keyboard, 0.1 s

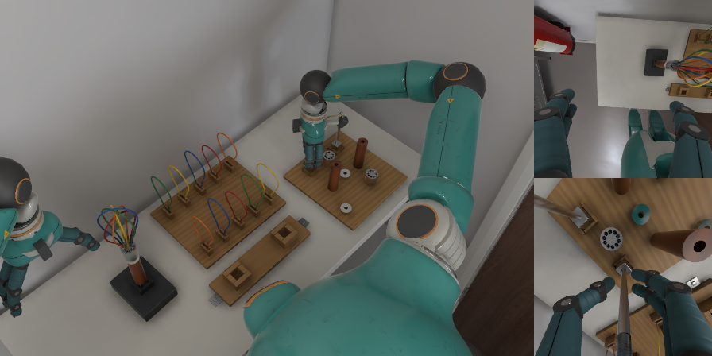R 104 1084 892, -1 100 1, 17 1 -99, 22, tips 0 -20 146, 12 19 147, -12 19 147. L -338 803 421, -2 100 0, 70 1 72, 126, tips 0 75 145, 12 -74 147, -12 -74 147. Base. Camera 1155, 0 80 60, 100 0 0

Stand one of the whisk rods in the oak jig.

R> x10
